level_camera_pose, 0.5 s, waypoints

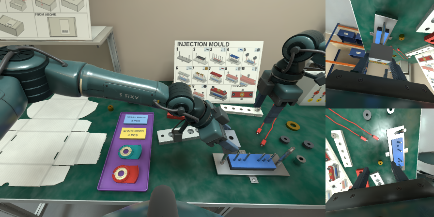R 324 345 357, 0 100 -1, 0 -1 -100, 62. L 191 362 267, 74 68 -1, 2 -1 100, 58. Base. Head 0 43. Camera 527, 0 68 73, 100 0 0
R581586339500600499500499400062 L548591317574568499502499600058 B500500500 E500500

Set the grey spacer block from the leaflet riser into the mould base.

L551596316574567500502499600048
